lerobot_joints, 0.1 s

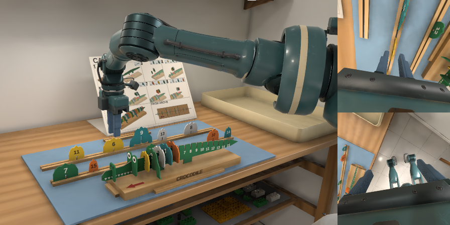R joints 118 7 -90 81 -63 97 -104, 415 39 329, 0 0 -100, 0 -100 0, 110. L joints 49 106 -75 77 108 -69 -73, 233 690 83, 1 -2 -100, -66 -75 1, 24. Torso joints 372. Base. Camera -684 311 469, 93 21 -31, 24 -97 4
{"right_j1.pos": 117.8, "right_j2.pos": 6.6, "right_j3.pos": -90.4, "right_j4.pos": 80.7, "right_j5.pos": -63.1, "right_j6.pos": 96.9, "right_j7.pos": -104.2, "right_grip.pos": 100, "left_j1.pos": 48.7, "left_j2.pos": 106.5, "left_j3.pos": -75.4, "left_j4.pos": 77.2, "left_j5.pos": 108.3, "left_j6.pos": -68.6, "left_j7.pos": -72.6, "left_grip.pos": 22, "t1.pos": 372.3, "forward.pos": 0.0, "left.pos": 0.0, "turn_left.pos": 0.0}

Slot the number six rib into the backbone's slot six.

{"right_j1.pos": 117.8, "right_j2.pos": 6.5, "right_j3.pos": -90.4, "right_j4.pos": 80.7, "right_j5.pos": -63.1, "right_j6.pos": 97.0, "right_j7.pos": -104.2, "right_grip.pos": 100, "left_j1.pos": 48.5, "left_j2.pos": 106.5, "left_j3.pos": -75.3, "left_j4.pos": 77.4, "left_j5.pos": 107.9, "left_j6.pos": -68.5, "left_j7.pos": -72.3, "left_grip.pos": 22, "t1.pos": 372.3, "forward.pos": 0.0, "left.pos": 0.0, "turn_left.pos": 0.0}
